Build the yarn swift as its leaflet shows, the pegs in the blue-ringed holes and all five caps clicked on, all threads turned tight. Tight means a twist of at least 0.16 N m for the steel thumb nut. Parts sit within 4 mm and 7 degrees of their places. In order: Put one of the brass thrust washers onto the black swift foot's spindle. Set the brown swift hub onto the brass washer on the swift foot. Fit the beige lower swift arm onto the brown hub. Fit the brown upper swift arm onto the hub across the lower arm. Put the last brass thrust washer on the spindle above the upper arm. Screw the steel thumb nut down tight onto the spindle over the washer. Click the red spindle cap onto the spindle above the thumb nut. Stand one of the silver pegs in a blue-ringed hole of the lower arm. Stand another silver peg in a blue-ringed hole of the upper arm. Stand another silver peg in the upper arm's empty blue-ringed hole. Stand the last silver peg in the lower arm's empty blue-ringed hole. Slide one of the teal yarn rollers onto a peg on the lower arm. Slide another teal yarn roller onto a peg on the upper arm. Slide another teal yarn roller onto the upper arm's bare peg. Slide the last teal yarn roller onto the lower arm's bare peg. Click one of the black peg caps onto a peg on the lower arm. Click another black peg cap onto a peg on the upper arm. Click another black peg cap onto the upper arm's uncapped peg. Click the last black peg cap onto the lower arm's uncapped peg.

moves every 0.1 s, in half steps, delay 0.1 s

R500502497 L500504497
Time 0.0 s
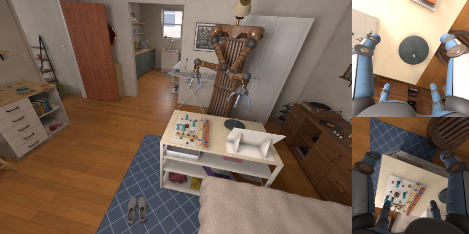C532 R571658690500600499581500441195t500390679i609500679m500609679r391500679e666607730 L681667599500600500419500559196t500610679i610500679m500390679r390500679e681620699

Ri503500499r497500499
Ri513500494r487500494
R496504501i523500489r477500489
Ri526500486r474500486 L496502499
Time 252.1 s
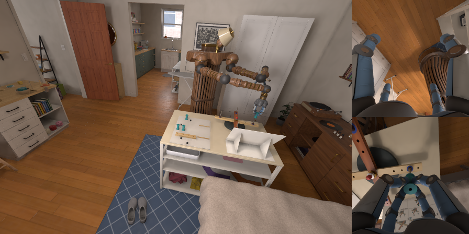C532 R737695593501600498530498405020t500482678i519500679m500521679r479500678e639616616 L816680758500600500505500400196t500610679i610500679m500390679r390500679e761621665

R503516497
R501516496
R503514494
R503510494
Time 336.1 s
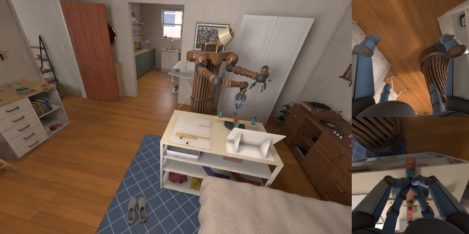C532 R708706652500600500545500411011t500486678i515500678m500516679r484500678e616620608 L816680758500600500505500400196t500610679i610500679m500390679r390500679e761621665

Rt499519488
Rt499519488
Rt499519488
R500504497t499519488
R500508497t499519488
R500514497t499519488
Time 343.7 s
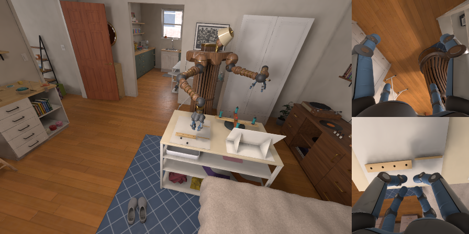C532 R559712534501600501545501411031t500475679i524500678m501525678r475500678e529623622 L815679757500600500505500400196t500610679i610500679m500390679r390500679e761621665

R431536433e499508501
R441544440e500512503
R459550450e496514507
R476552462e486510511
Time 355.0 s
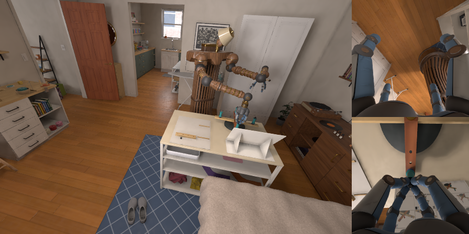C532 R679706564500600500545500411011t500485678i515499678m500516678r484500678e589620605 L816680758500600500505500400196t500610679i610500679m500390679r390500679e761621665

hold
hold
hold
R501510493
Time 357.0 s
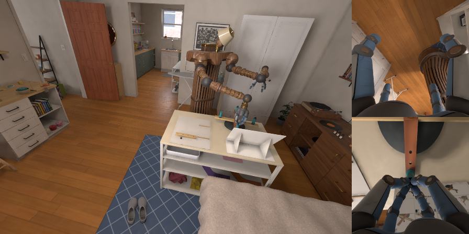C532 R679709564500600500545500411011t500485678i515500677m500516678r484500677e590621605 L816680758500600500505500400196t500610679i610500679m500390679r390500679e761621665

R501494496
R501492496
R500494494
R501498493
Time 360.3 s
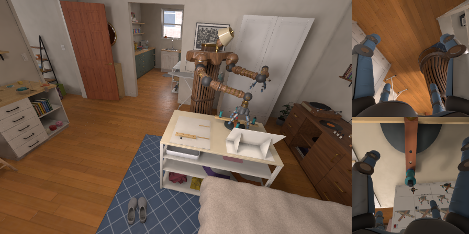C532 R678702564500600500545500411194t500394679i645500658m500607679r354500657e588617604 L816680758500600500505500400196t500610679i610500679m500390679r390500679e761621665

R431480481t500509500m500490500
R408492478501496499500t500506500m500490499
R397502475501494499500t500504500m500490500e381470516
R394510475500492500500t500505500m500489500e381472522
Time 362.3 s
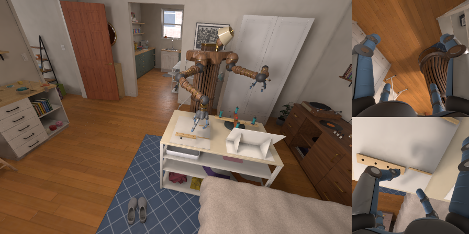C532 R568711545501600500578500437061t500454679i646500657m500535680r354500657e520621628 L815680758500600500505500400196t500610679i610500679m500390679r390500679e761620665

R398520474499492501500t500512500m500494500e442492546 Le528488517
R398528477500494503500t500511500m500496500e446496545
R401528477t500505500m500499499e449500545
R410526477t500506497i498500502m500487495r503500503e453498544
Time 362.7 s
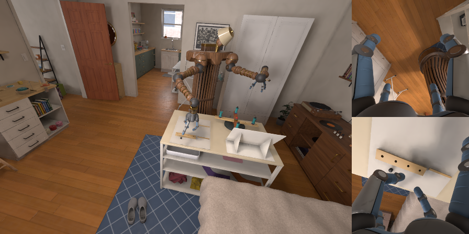C532 R546716541500600500582500442038t500469679i646500657m500527679r354500657e517624631 L815679757500600500505500400196t500610679i610500679m500390679r390500679e761621665

R421534483500500500500t500502500i501500500m500499500r500500501e459500538
R441538486t500503501
R460542486r499500499
R483544489t500505497i498500502m500492496r501500500
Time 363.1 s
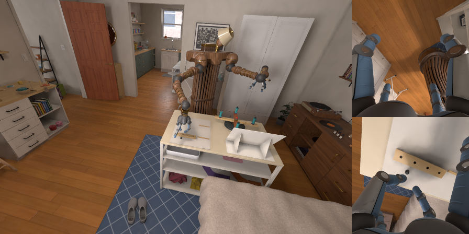C532 R530723538501600501582500442032t500473679i646500657m500524678r355500659e518630631 L815679757500600500505500400196t500610679i610500679m500390679r390500679e761621665

R494538491t500513493i494500505m500479489r503500503
R500528494t500500501i500499500m500502501r496500496
R501518496499500501500i502500498r495500496
R503510494
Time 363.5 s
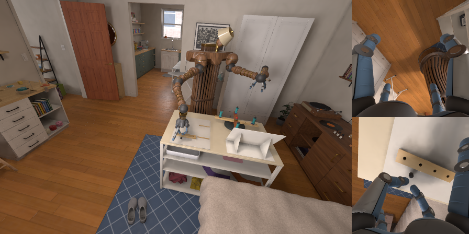C532 R528730538500600501582500442018t500479677i644500659m500516675r356500660e519633631 L815679757500600500505500400196t500610679i610500679m500390679r390500679e761621665

R501508493
R501506493
hold
hold
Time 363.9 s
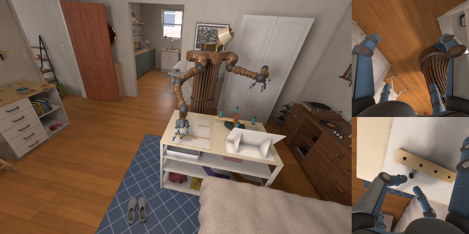C532 R528731538500600500582500442030t500475679i646500657m500525678r354500658e519634631 L815679757500600500505500400196t500610679i610500679m500390679r390500679e761621665

hold
R503512497
R506524497
R506536497e463492531
R504538496
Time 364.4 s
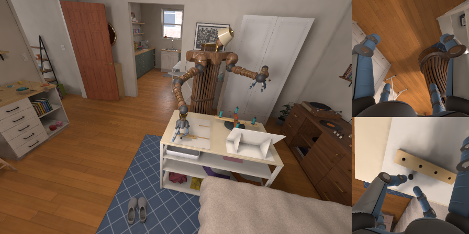C532 R529734538500600500582500442030t500475679i646500657m500525678r354500657e520636631 L815679757500600500505500400196t500610679i610500679m500390679r390500679e761621665

R501534496
R500528494
R500522494
R500518494
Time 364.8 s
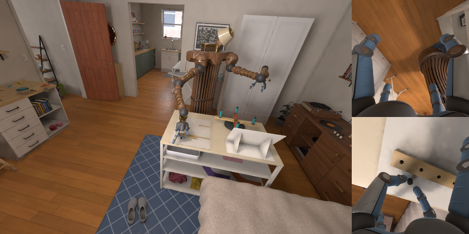C532 R529740538500600500582500442030t500475679i646500657m500525678r354500657e521639631 L815679757500600500505500400196t500610679i610500679m500390679r390500679e761621665

R499514493
R500510492
R501506493
hold
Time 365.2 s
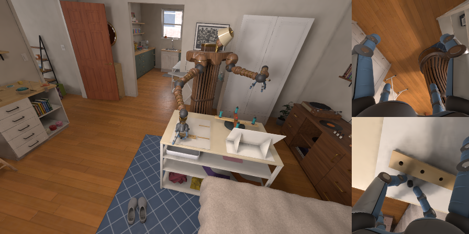C532 R529743538500600500582500442030t500475679i646500657m500525678r354500657e522640630 L815679757500600500505500400196t500610679i610500679m500390679r390500679e761621665

hold
hold
Rt500505500m500496501
hold
Rt500505500m500495500
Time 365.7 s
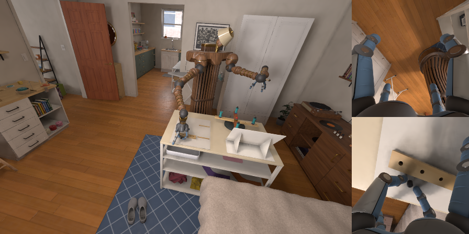C532 R529743538500600500582500442024t500479679i646500657m500522679r354500657e522640631 L815679757500600500505500400196t500610679i610500679m500390679r390500679e761621665

Rt500505500m500494500
Rt500505500m500494500
Rt500506500m500494500
Rt500505497i499500501m500492495
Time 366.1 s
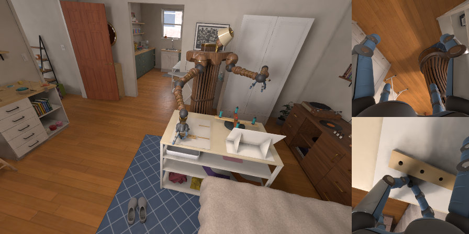C532 R529742538500600500582500442015t500483680i646500657m500518680r354500657e522640630 L815679757500600500505500400196t500610679i610500679m500390679r390500679e761621665

Rt500516490i494500505m500476484r505500504
Rt500525482i493500506m500463472r507500506
Rt500528480i492500506m500460469r508500506
Rt500523484i492500506m500467476r508500506
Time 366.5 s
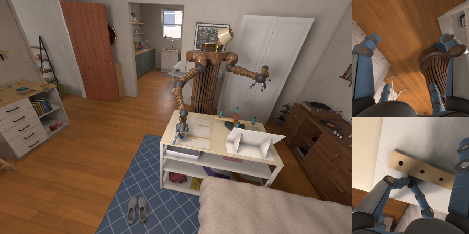C532 R529743538500600500582500442011t500485678i639500663m500516678r360500663e522640631 L815679757500600500505500400196t500610679i610500679m500390679r390500679e761621665

Rt500516489i492500506m500474483r508500506
Rt500511493i492500505m500481488r508500505
Ri492500505r508500505
Ri492500505m500481489r508500505
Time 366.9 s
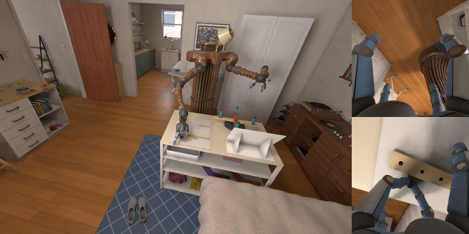C532 R529743538500600500582500442012t500484678i629500670m500515678r371500670e522640631 L815679757500600500505500400196t500610679i610500679m500390679r390500679e761621665

R500494494t500513493i492500505r508500505
R501478496i491500505r509500505
R511460503
R530446513i496500502m500482489r505500502e432438545
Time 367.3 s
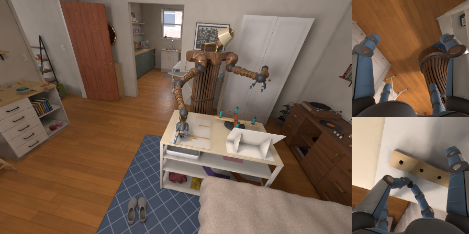C532 R530737539500600500582500442012t500484678i619500676m500516678r380500675e519637632 L815679757500600500505500400196t500610679i610500679m500390679r390500679e761621665

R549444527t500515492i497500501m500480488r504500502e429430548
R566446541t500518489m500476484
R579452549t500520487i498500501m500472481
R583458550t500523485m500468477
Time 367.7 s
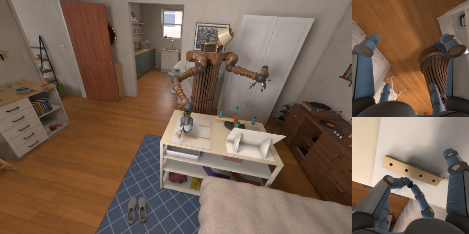C532 R543725548499600499582500442011t500485678i616500677m500516678r384500677e512627636 L815679758500600500505500400196t500610679i610500679m500390679r390500679e761621665

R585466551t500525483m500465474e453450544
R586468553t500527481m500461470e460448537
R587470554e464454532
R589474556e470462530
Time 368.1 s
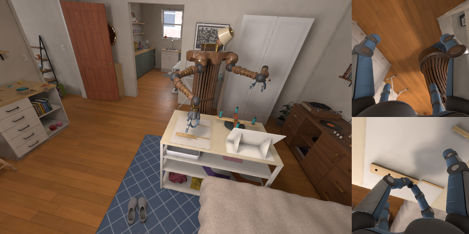C532 R562717560499600499582500442011t500485678i616500677m500515678r384500677e509620638 L815679757500600500505500400196t500610679i610500679m500390679r390500679e761621665

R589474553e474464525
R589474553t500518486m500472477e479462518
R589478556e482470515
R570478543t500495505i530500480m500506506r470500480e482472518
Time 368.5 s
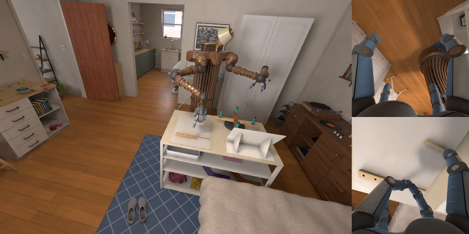C532 R580711573499600499582500442000t500493674i616500677m501506673r384500677e510616637 L815679757500600500505500400196t500610679i610500679m500390679r390500679e761621665

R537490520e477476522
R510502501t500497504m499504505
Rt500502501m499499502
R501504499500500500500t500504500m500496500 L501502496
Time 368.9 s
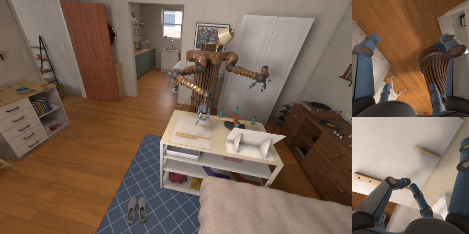C532 R585709576500600500582500442002t500489679i645500658m500510679r355500658e511616636 L815679757500600500505500400196t500610679i610500679m500390679r390500679e761621665

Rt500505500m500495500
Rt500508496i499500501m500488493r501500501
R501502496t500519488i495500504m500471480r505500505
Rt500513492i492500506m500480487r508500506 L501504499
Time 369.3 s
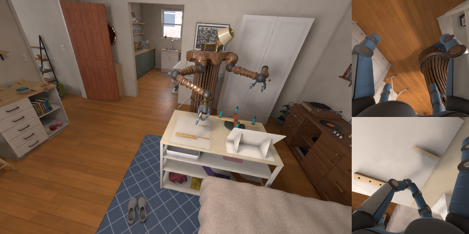C532 R585709576500600499582500442000t500493678i644500659m500507679r356500659e511615636 L815679757500600500505500400196t500610679i610500679m500390679r390500679e761621665

Rt500505497i492500506m500490495r508500506
Rt500501499i492500506m500496498r508500506
Ri493500505r508500505
R500500494500502500500t500494501i497500502m500505500r504500503
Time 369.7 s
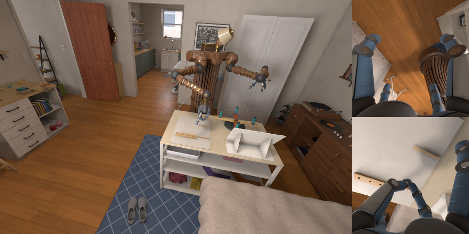C532 R585709576500600500582500442000t500491679i634500666m500507679r366500667e511615636 L815679757500600500505500400196t500610679i610500679m500390679r390500679e761621665

R494494491500506500500t500467505i505500497m500533505r495500497
R490488487497512500500t500441503i510500493m500561504r489500492
R486484483494516500500t500446499i510500493m500556499r488500491
R483478480494520500500t500471495i507500494m500540495
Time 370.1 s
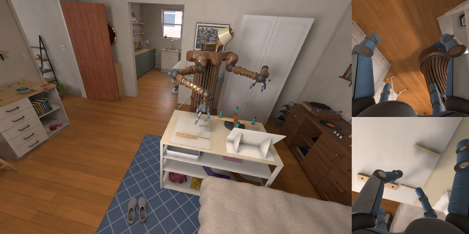C532 R583707574499600497577499436100t500437683i642500661m500557683r358500661e510614637 L815679757500600500505500400196t500610679i610500679m500390679r390500679e761621665

R479474476494524497500t500487496m500519496
R475470472493530496500i501500499e457466548
R470466467492534497500m500502499e459462546
R469464463492534497500t500499500e460464548
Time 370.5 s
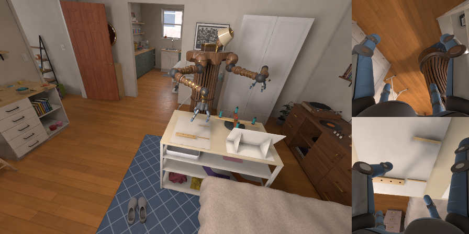C532 R577699569500600492561494421131t500425679i643500660m500575679r354500658e507611640 L815679757500600500505500400196t500610679i610500679m500390679r390500679e761621665

R469464460492534494500t500501500i504500496e460466548
R469468460492534494500i503500497
R468466459492534494500
R468472459492534494500i504500496
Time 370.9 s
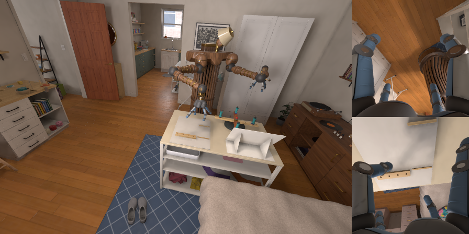C532 R570691561502599486537486408130t500425679i643500660m500575679r354500658e505608643 L815679757500600500505500400196t500610679i610500679m500390679r390500679e761621665

R468472456490534493500
R469472455490534493500e466474545
R469474455492534491500
R469474452492534491500 L504504499
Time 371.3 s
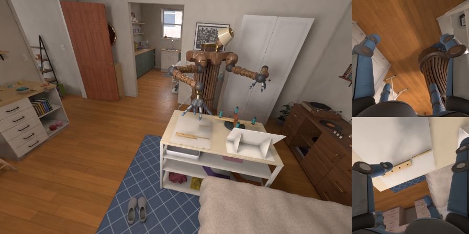C532 R563685551503598479511479403130t500425679i644500660m500575679r354500658e503607644 L815679757500600500505500400196t500610679i610500679m500390679r390500679e761621665

R469476452492534491500
R471478450490534490500
R471480450490534490500e473480535
R471480450492534489500
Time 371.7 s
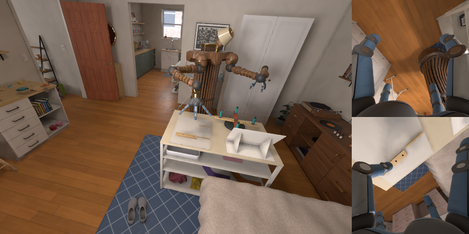C532 R556679541504596472484473405130t500425679i644500660m500575679r354500658e503607644 L815679757500600500505500400196t500610679i610500679m500390679r390500679e761621665

R471480450492534489500
R469482449492532489500
R471482448492532489500
R472484446490534487500e477486528
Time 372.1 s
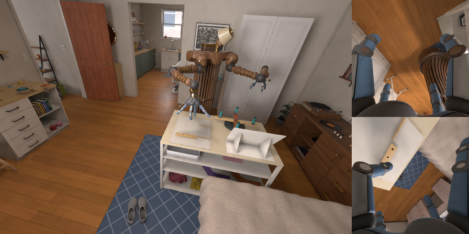C532 R549674530505594466458471414130t500425679i644500660m500575679r354500658e505608643 L815679757500600500505500400196t500610679i610500679m500390679r390500679e761621665

R471486445490534487500
R471486448492532486500
R472486446492532486500
R471488445490532484500
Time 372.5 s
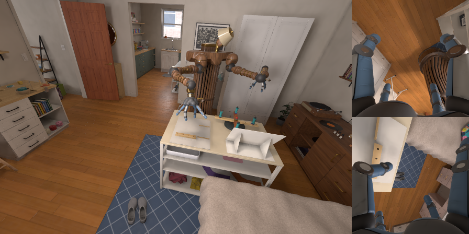C532 R542671519505591459434473430130t500425679i644500660m500575679r354500658e507610640 L815679757500600500505500400196t500610679i610500679m500390679r390500679e761621665

R472490443490532484500e479492524
R472492443492530483500
R475490443492530483500
R472492443492532483500
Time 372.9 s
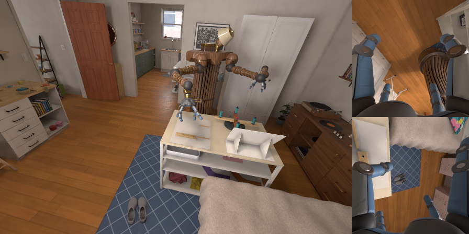C532 R536668507507588453416479449130t500425679i644500660m500575679r354500658e511612636 L815679757500600500505500400196t500610679i610500679m500390679r390500679e761621665

R473492442492530483500
R475494446493528484500
R479496450493526484500
R480496455493522487500e477492520
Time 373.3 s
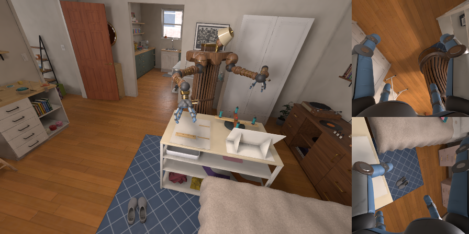C532 R530666497508585448405490469130t500425679i644500660m500575679r354500658e517615631 L815679757500600500505500400196t500610679i610500679m500390679r390500679e761621665

R483496460494518489500e474488520
R487496467494514491500e469488525
R492500474497510494500
R494500480497506497500
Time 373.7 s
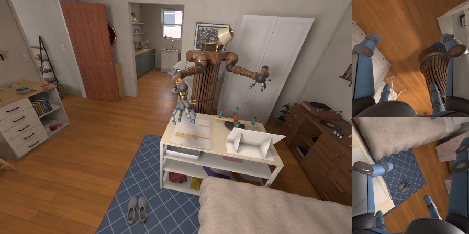C532 R527666491508583445402496480130t500425679i644500660m500575679r354500658e521615627 L815679757500600500505500400196t500610679i610500679m500390679r390500679e761621665

hold
hold
hold
hold
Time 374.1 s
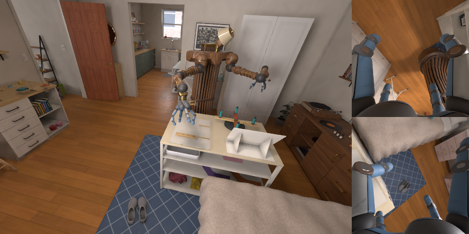C532 R527665490508582444402496481130t500425679i644500660m500575679r354500658e521615627 L815679757500600500505500400196t500610679i610500679m500390679r390500679e761621665

hold
hold
R503500494
hold
R500500494
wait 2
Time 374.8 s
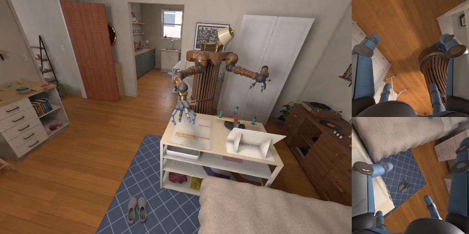C532 R527665490507582444402496481130t500425679i644500660m500575679r354500658e521615628 L815679757500600500505500400196t500610679i610500679m500390679r390500679e761621665

Rt500498501i502500499m500502501r502500502
Rt500488502i492500505m500511502r511500508
Rt500479502i478500514m500523502r524500516
Rt500475500i470500517m500529500r530500517
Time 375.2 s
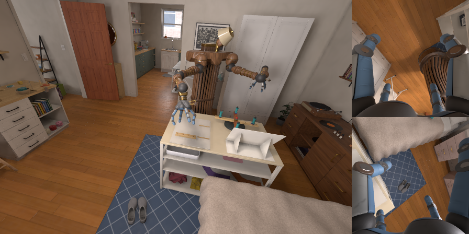C532 R527665490507582444402496481155t500413681i634500666m500587681r366500667e521615628 L815679757500600500505500400196t500610679i610500679m500390679r390500679e761621665

Rt500481499i475500513m500523498r524500512
Rt500487498
Rt500491498
Rt500495499
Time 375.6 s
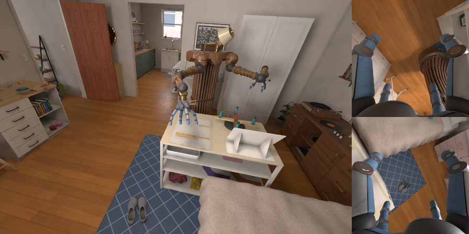C532 R527665490507582444402496481195t500391679i610500679m500609679r389500678e521615628 L815679757500600500505500400196t500610679i610500679m500390679r390500679e761621665

Rt500499500
R501502493e457500537
Re457514537
Rt500501500e462530532
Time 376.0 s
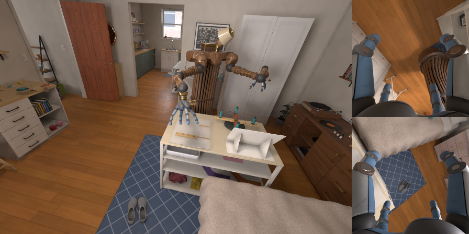C532 R527665490508582444402496481195t500390679i610500679m500610679r390500678e521618627 L815679757500600500505500400196t500610679i610500679m500390679r390500679e761621665

Re464532529
Re467538530
Re469538528
Re470538530
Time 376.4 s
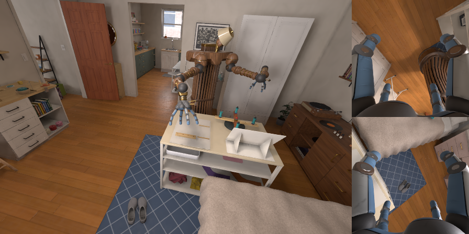C532 R527665490508582444402496481195t500390679i610500679m500610679r390500678e523626627 L815679757500600500505500400196t500610679i610500679m500390679r390500679e761621665

Re474540525
Re479544524
Re483544523
Re484544521
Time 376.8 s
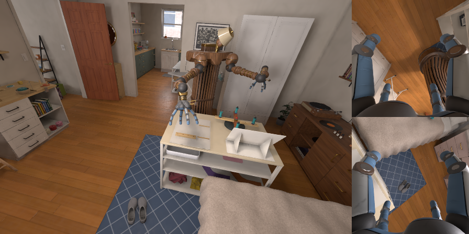C532 R527665490508582444402496481195t500390679i610500679m500610679r390500678e527633625 L815679757500600500505500400196t500610679i610500679m500390679r390500679e761621665

Re487542518
Re490544518
Re494544517
Re497542514
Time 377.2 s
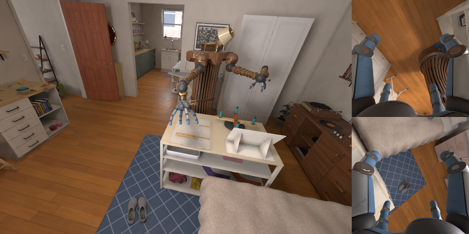C532 R527665490508582444402497481195t500390679i610500679m500610679r390500678e532639623 L815679757500600500505500400196t500610679i610500679m500390679r390500679e761621665

Re500542514
Re503542511
Re504540510
Re507540510
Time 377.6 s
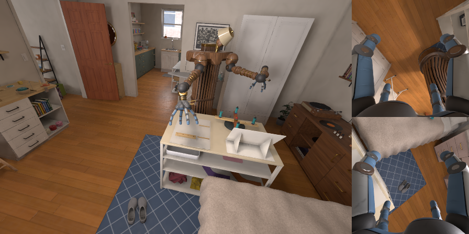C532 R527665490508582444402497481195t500390679i610500679m500610679r390500678e538644621 L815679757500600500505500400196t500610679i610500679m500390679r390500679e761621665

Re510538507
Re513536507
Re514534506
Re517534503
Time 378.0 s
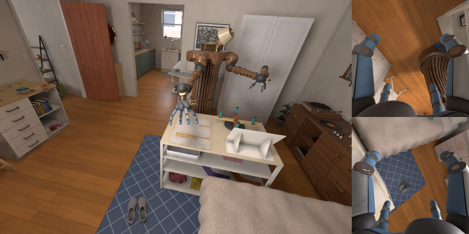C532 R527665490508582444402497481195t500390679i610500679m500610679r390500678e545647619 L815679757500600500505500400196t500610679i610500679m500390679r390500679e761621665

Re520532503
Re521530502
Re523526500
Re525526500
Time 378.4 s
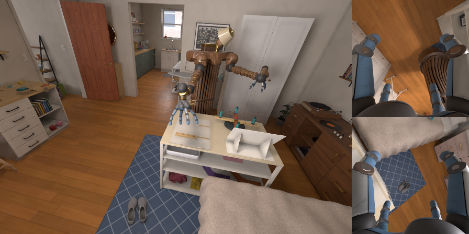C532 R527665490508582444402497481195t500390679i610500679m500610679r390500678e552648616 L815679757500600500505500400196t500610679i610500679m500390679r390500679e761621665

Re528524500
Re527522499
Re528518497
Re531516497
